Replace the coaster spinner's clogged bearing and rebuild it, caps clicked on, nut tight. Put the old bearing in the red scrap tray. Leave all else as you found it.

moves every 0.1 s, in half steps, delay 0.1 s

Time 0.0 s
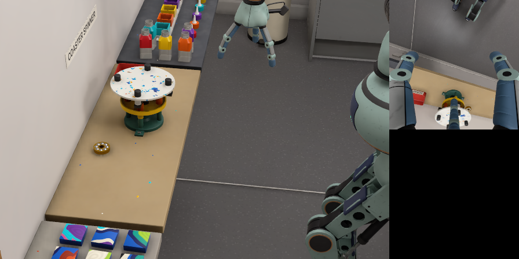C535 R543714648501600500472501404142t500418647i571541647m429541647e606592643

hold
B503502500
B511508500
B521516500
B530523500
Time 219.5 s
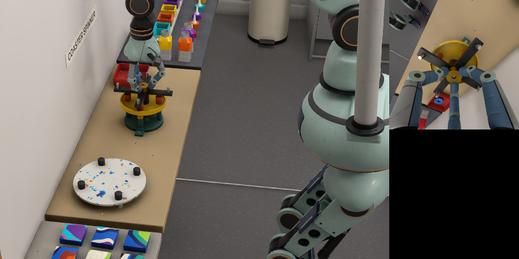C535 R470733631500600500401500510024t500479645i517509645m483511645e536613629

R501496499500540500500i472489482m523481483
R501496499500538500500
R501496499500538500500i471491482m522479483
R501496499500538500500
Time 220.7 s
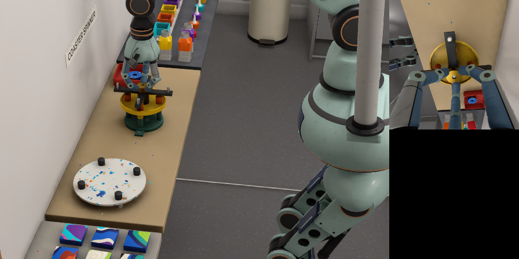C535 R470733631500600500426500567023t500481644i519506645m485514645e536613629

R503496500500508500500
R503496500500508500500
R503496500500508500500i467497481m519472481
R503496500500508500500
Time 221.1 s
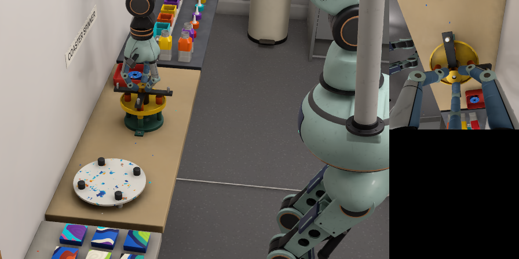C535 R470733631500600500429500571023t500481644i519506645m485514645e536613629

R503496500497510500500t501518491i467499482m519471481
R503496500497510500500
R501500499501498501500t501518491i467500482m517470482
R501500499503494500500
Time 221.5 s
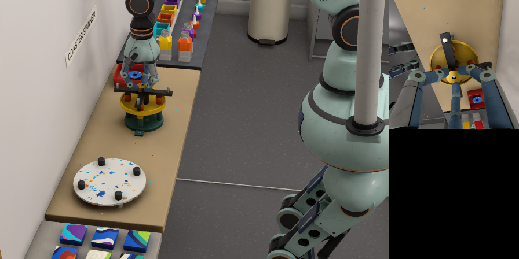C535 R470733631500600499433501574023t500481644i519506645m485514645e536613629

hold
Rt501518491i467501482m517469481
hold
Rt501512495i477501490m516481488
R501498501t500503499i494500498m503494498
Rt500498500i501501500m499500500
R501498501499502501500t500497500i503502500m497501500
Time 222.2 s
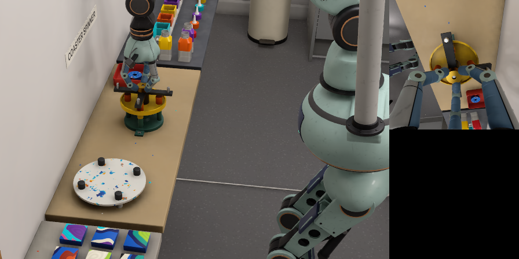C535 R470733631500600500431500572024t500480645i519507646m485515645e536613629

Rt500496500i503503500m496501500
hold
Rt500499500
Rt500499500i502502500m497500500
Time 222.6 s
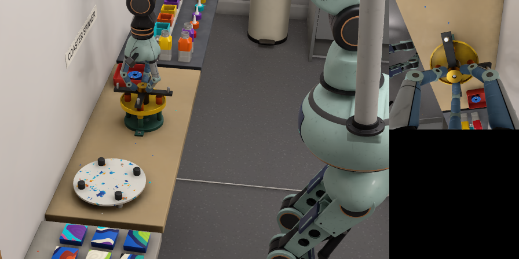C535 R470733632499600500431500573033t500476645i523509646m481516645e537612629

R500492497t500497501i502504501m496499501
R500470494t500496501m496499501
R497450481i501503501m497499501
R489446456500502500500t500498501i501502500
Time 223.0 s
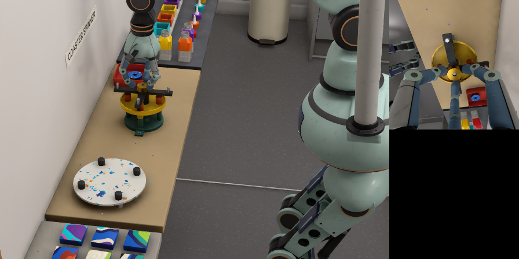C535 R470729631499600500431500573039t500473646i524513647m477515646e538611629

R483456428
R480474407499504499500m499500500
R477492401499504499500
R476504400500504500500
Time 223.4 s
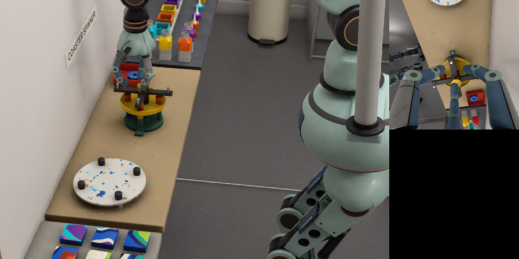C535 R467721614500600500433500574041t500471647i525514646m476515647e540609623

R478512399500504500500
R478516399
R476520400497504500500
R477524401
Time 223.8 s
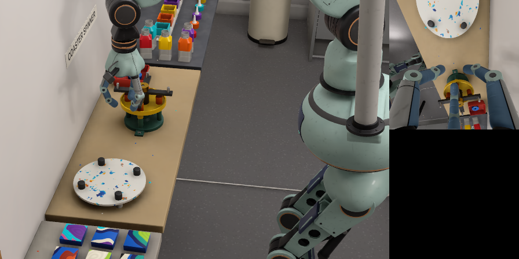C535 R462724592500600500435500576041t500471647i525514646m475515647e535615612

R477530404500504500500
R477534404500504500500
R477536407
R480540413499502501500
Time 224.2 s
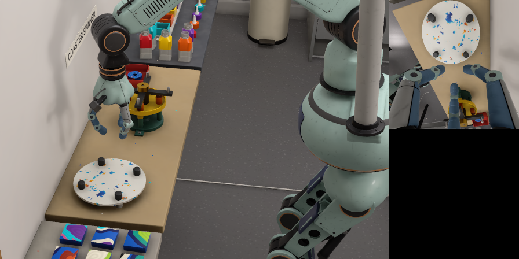C535 R457730571500600500437500578041t500471647i525514646m475515647e529625601

R485544430499504501500
R491544457
R495536483
R497520497
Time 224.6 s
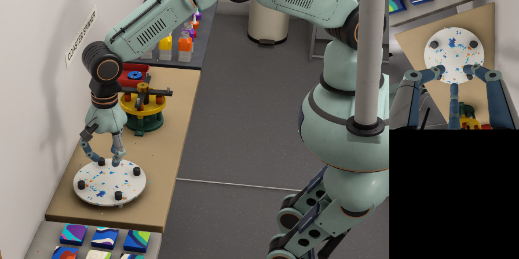C535 R454739558500600500439500579041t500471647i525514646m475515647e525637592

hold
hold
hold
R500500500
hold
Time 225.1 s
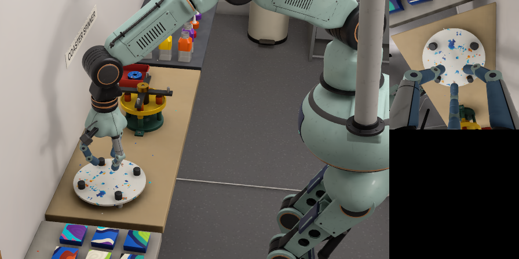C535 R454741558500600500439500579041t500471647i525514646m475515647e524638592

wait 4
R500502500
hold
hold
hold
Rt500498501i501501501m498500501
Rt500483503i515509503m485508503
Rt500455500i540523500m460523500
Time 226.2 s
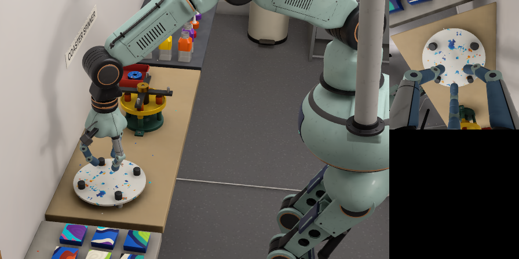C535 R454741558500600500439500579044t500470647i526515647m474515647e524638592

Rt500434487i556533489m444532489
Rt500441478i554532479m446531479
Rt500465481i535520480m465520480
Rt500485489
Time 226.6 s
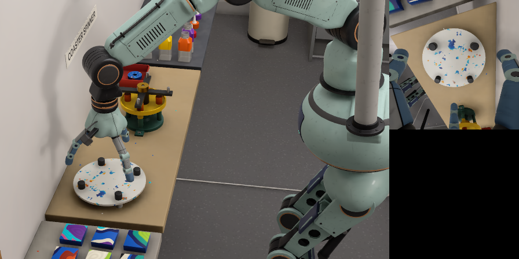C535 R454741558500600500439500579142t500401635i586550637m415549637e524638592

hold
Rt500494494
Rt500499498
R500506500t500501500i498499501m502499501
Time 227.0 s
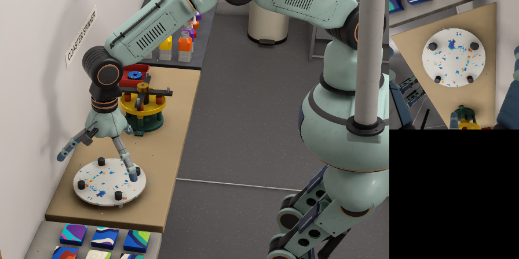C535 R454741558500600500439500579142t500391627i595555629m405555629e524638592

R500526500t500505504i493496506m507496506
R500548500500498500500t500502501i498499502m502499502
R500566500i501501499m499501499
R500568500t500499499
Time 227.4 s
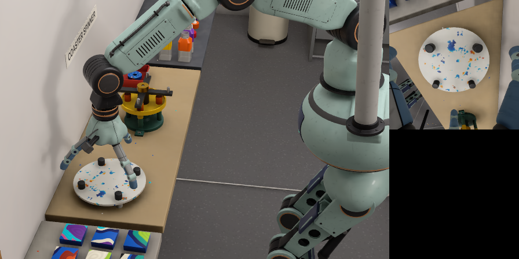C535 R454748558500600500438500578142t500394629i592553632m409553632e523641591

R500556500m498501498
R499536499
R500516500
hold
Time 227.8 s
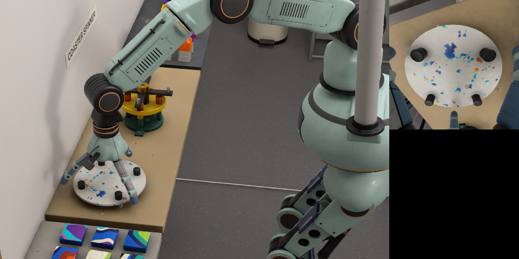C535 R454759558500600500438500578142t500393628i593554630m407554630e520649590

hold
hold
Rt500508508i492495506m508495506
Rt500512510i489493508m511494508
Rt500514510i489494508m511494508
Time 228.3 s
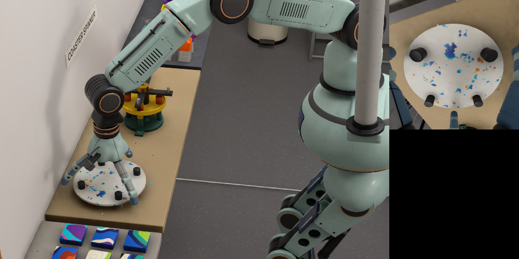C535 R454759558500600500438500578142t500395630i592553632m408553632e520649590

Rt500512508i491495506m509495506
Rt500500499i495497504m505497504
Rt500500499i498499501m502499501
R500502500t500506503i491495505m509495505
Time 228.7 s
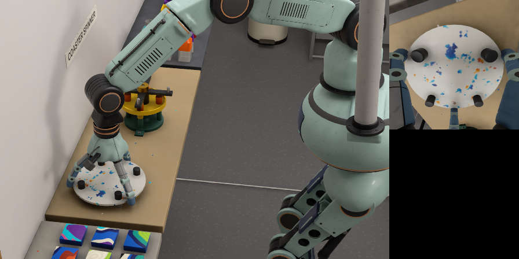C535 R454759558500600500438500578142t500406639i582548639m418547639e520649590

Rt500513506i484491507m516491507
R500494500t500514506i481489508m519489508
R501472504500498500500
R505448514500494500500t500513506
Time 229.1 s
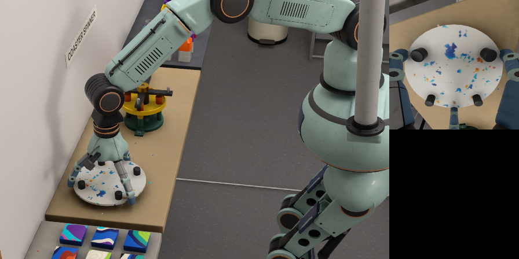C535 R454758558500600500438500578142t500407639i581546639m419546639e520648590

R511426536500486500500
R513420556501478499500i483491508
R517426572501472499500
R518434581500468500500
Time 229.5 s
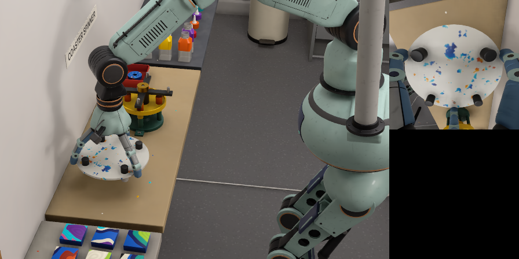C535 R456743567500600500428500570142t500407639i581546639m420546639e524636595

R519440586500468500500
R522444589501466499500
R522454589501466499500
R520458590503464500500
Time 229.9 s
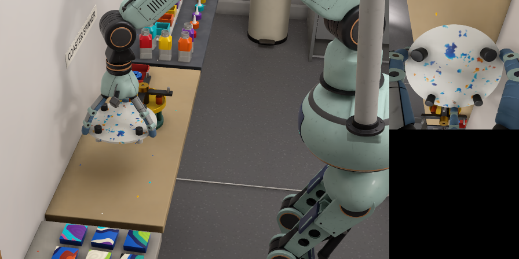C535 R461730586500600500413500550142t500407639i581546639m420546639e530622606

R520460587503464500500
R522464586501466499500
R522470589501466499500
R519474589500466500500t500514506m516489508
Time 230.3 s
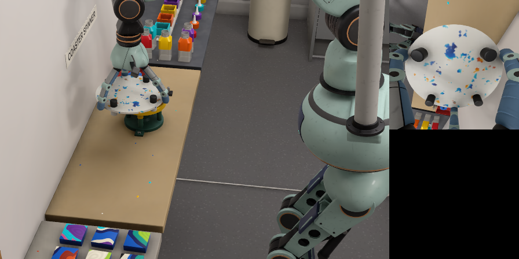C535 R465722605500600500403500525142t500407639i581546639m420546639e537612616

R519480589500466500500
R519486586501466499500
R519500577503468500500
R516514564503474500500
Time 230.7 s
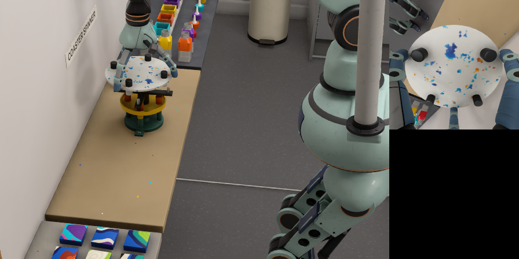C535 R469719624500600500400500499142t500407639i580546640m419546639e541607625

R508530539501484499500
R502536517
R500524503
R500506500i484490507m518489508
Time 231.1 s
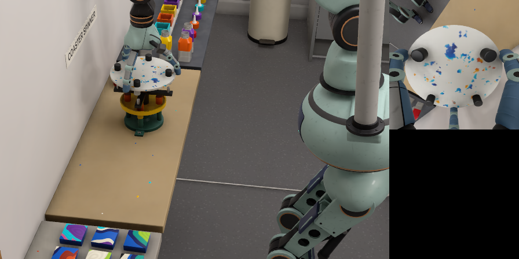C535 R470725631500600500401500489142t500407640i580546640m419546639e540609628

hold
hold
R500514500
R500530503
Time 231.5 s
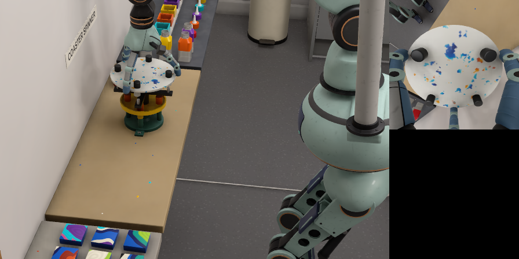C535 R470725631500600500401500489142t500407639i580546640m419546639e540609628

R500536503
R499532501
R500530500
R501522499500500500500t500513506i481490509m520489509
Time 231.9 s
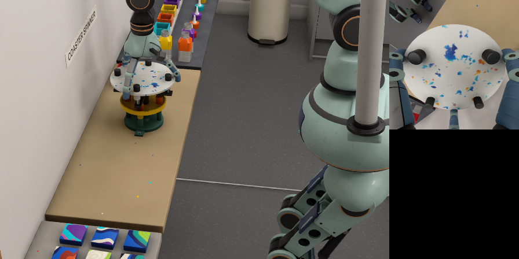C535 R470730631500600500401500489142t500406639i582547638m418547638e537611629

hold
R500518500
R500516500
R500502500
R500488500
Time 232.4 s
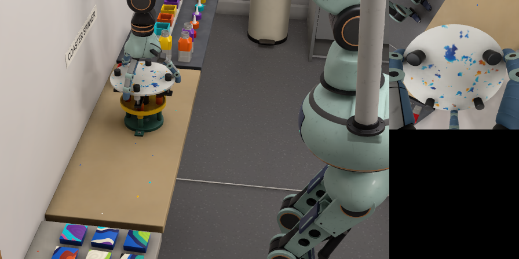C535 R470730631499600500401499489142t500406639i582547638m418547638e538611629

R500486500
R500488500500498500500
R500494500500494500500
R500498500500492500500
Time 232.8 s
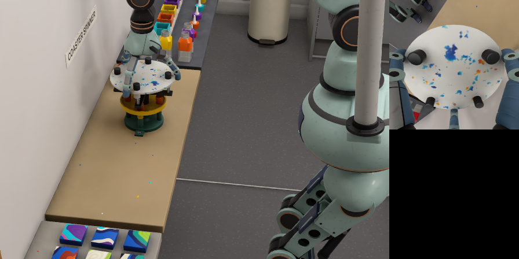C535 R470728631500600500401500489142t500407639i581547639m418547638e539610629

hold
R500498500
hold
hold
R500506500500498500500
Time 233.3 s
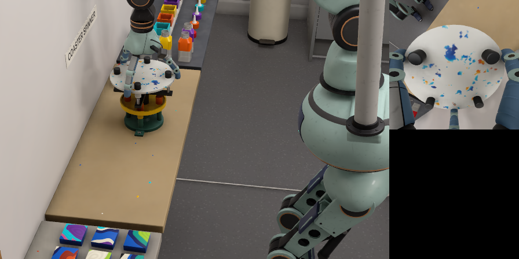C535 R470728631500600500401500485142t500407639i581547639m418547638e539610629

R500514500
R500518500
R499520501
R499518501
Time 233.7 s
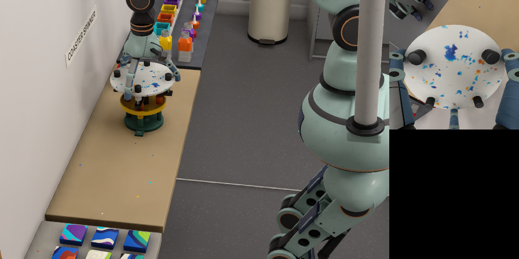C535 R470731631500600500401500485142t500407639i581547639m418547638e538611629

R500514500
R501508499
hold
R500500500
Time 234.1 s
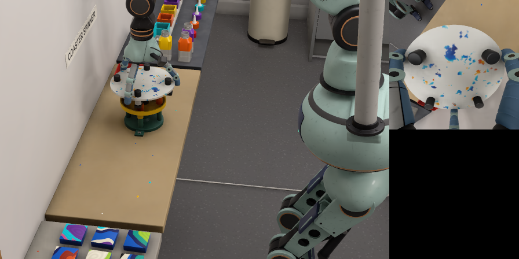C535 R470734631500600500401500485142t500407639i581547639m418547638e536613629

hold
Rt500509505i487492507m515491508
Rt500503502i496498503m505497503
Rt500499499i501501499m499501499
Rt500497498i502502498m497502498
Rt500495496i504502497m495502497
R500498500t500488490i511506492m489506492
R503496500i509506493m491505494
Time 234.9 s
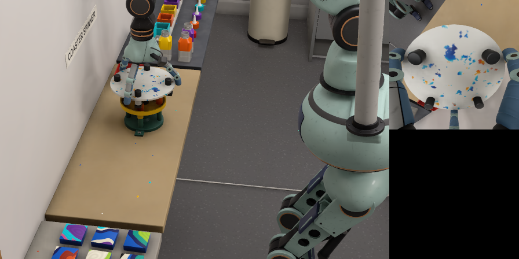C535 R470734631500600500401500485142t500403637i585548637m415549636e536613629

R514478498m495503496
R529458496t500499499
R544438495
R553426495
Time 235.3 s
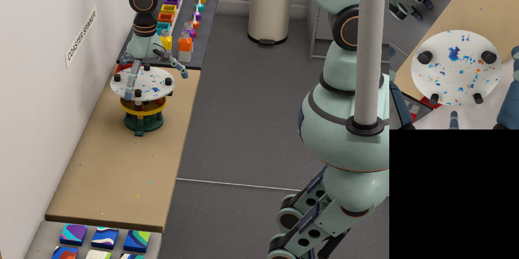C535 R473729631499600500401499485142t500393628i593554631m407554631e540609629

R556420493
R556420493
R556422493
R556424493
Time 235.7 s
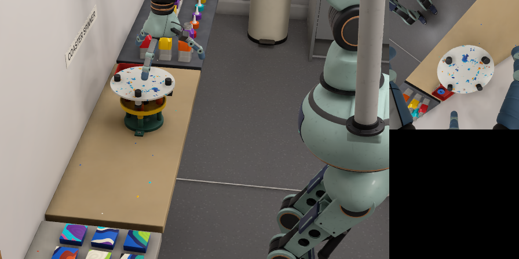C535 R485712630499600500401499485142t500393629i593554631m407554630e556597628

R548440494
R537460496
R517480498
R504494499
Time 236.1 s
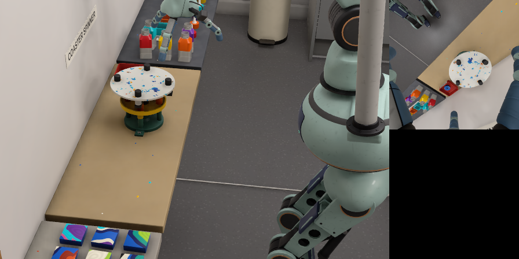C535 R495699629499600500401499485142t500393629i593554631m407554630e570590627

hold
hold
hold
hold
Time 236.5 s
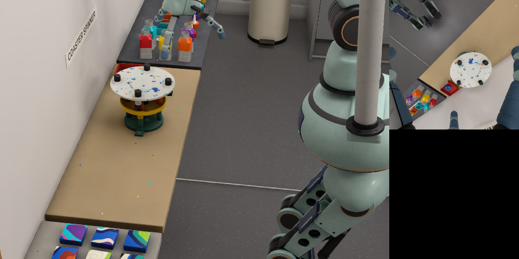C535 R496698628500600500401500485142t500393629i593554631m407554630e571590627

hold
hold
hold
hold
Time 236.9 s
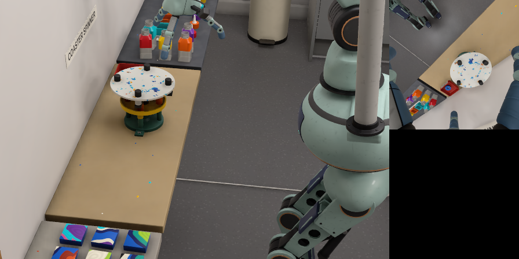C535 R496698628500600500401500485142t500394629i593554631m407554630e571590627

hold
hold
hold
hold
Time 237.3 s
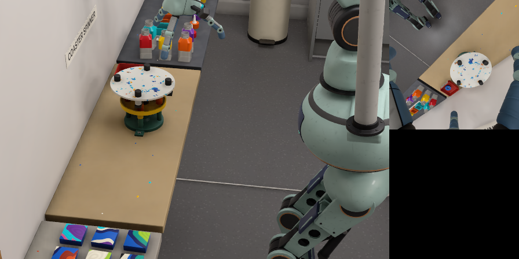C535 R496698628500600500401500485142t500394629i593554631m407554630e571590627

done
